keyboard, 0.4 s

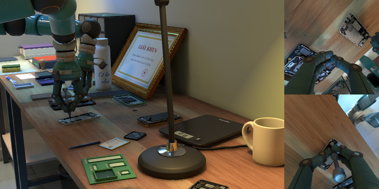R -236 335 1187, 0 100 0, -98 0 21, 3, tips 0 -9 145, 12 9 146, -12 13 145. L -232 335 1341, -20 95 -23, -33 -29 -90, 0, tips 0 6 145, 12 -4 146, -12 -3 146. Base. Camera 391, -1 25 97, 100 2 0

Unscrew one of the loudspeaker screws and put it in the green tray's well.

R> d2 w2 q44 x3
